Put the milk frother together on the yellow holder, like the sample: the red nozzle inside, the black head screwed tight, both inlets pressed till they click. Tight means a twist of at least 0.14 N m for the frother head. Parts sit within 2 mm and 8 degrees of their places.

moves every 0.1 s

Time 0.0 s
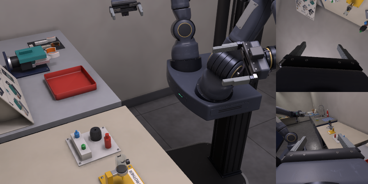C532 R485613580519514403402506482110e541568654 L554611456401512495509541409110e616571530

L500500500500500500460
L499501500498500500460
L497502501495500499460
L490507502485502496500
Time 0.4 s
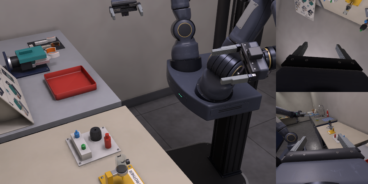C532 R485613580519514403402506482110e541568654 L553611456401513495510535407091e616571530

L481514503473504493460
L471521504464506490460
L463527505458507488462
L459530506456509486500
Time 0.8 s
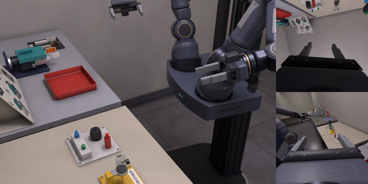C532 R485613580519514403402506482110e541568654 L539621458403525494501479402066e618572528

L457532506456511485500
L456533506455514484500
L458532506457515484500
L457533506457517484500
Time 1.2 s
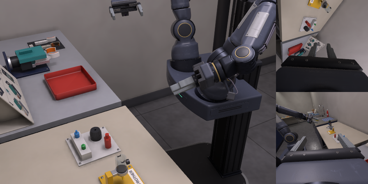C532 R485613580519514403402506482110e541568654 L520636461410542492471426439032e616571520

L457533506459519484500
L457532506460521484500
L457532506460524484500
L457532506462525484500
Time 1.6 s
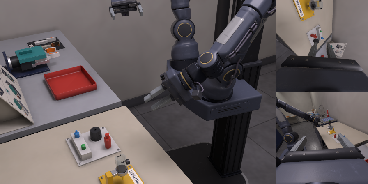C532 R485613580518514403402506482110e541568654 L501650463419557491442418503032e602569507

R501499501 L457532506463526484500
L457532506465528483500
L458531506467530483500
L459531506468532484500
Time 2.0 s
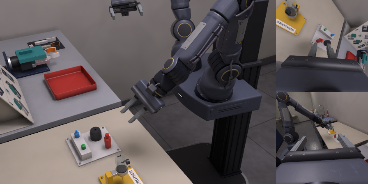C532 R485613580518514403402506482110e541568654 L482664466431571491442452566032e576569500

L460530506469533485500
L464527506472532486500
L470522505476530488500
L480515504483523491500
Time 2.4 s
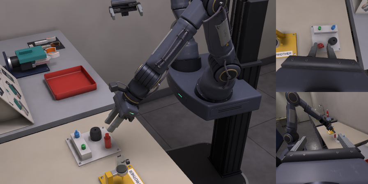C532 R485613580518514403402506482110e541568654 L467675468441580491476493597032e553574500

L491507502491512496500
L497502501496505498500
hold
hold
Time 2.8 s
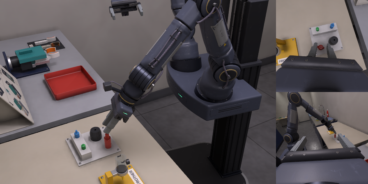C532 R485613580519514403402506482110e541568654 L465677469443582490483500599032e549575502

L501500500500500501500
hold
L501500500
L501503500
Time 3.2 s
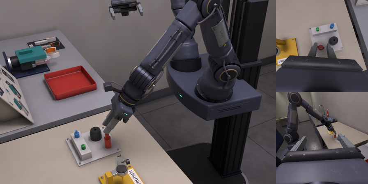C532 R485613580519514403402506482110e541568654 L465677468442581490483500599032e549575501

L502508499
L502513499499500501500
L501516498
L501512499
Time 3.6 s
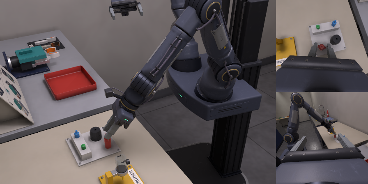C532 R485613580519514403402506482110e541568654 L466683468442581490483500599032e548577496

L501506500
L501502501
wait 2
L501499501500500500468
hold
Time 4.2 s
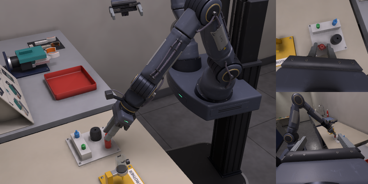C532 R485613580519514403402506482110e541568654 L466684468442581490483500599032e548578495

hold
hold
hold
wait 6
L502499500
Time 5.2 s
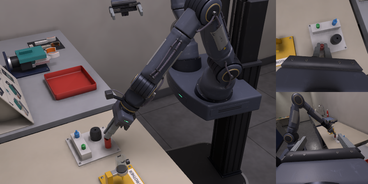C532 R485613580519514403402506482110e541568654 L466684468442581490483500599012e548578495

hold
hold
hold
L500496501
L501491500
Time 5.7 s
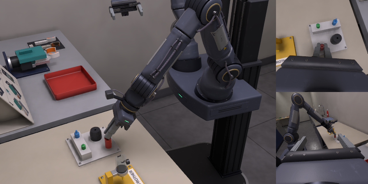C532 R485613580519514403402506482110e541568654 L466684468442581490483500599012e548578495

L503482495500498500500
L505472488500496500500
L510464476500493500500e508488521
L514460464500490500500
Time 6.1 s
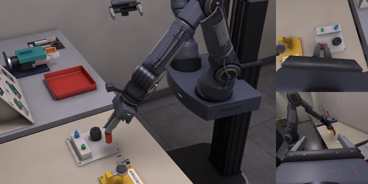C532 R485613580519514403402506482110e541568654 L468673462443581486477500597012e551574502

L517459455500487500500
L519463450500485500500
L520471448500484500500
L519481451500485500500
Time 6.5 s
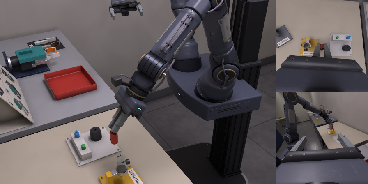C532 R485613580519514403402506482110e541568654 L476657441447581475457500590012e554571505

L516490458499487500500
L514496466499489501500
L509499480500494501500
L505499490500497500500
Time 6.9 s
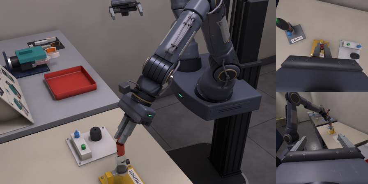C532 R485613580519514403402506482110e541568654 L481655427451580467444500583012e552573503

hold
hold
L501500501
hold
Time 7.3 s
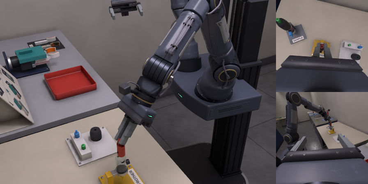C532 R485613580519514403402506482110e541568654 L481655425452581466442500582012e551574503

hold
L499501500
L498504500e493503502
L499506500499499500500e493503501
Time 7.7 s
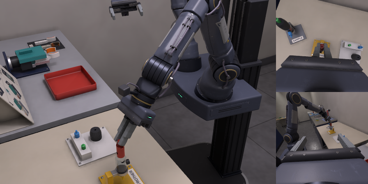C532 R485613580519514403402506482110e541568654 L481656425452581466442500582012e550574503

L500508501e496502499
L501511500e496503496
L501514500e496504494
L501514500e496504494
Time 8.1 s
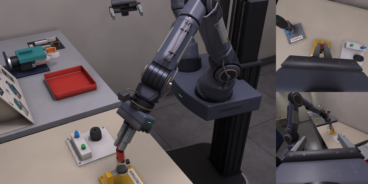C532 R485613580519514403402506482110e541568654 L481661425452580465442501581012e548575502

L501515501
L501513500
L501509500
L501506501
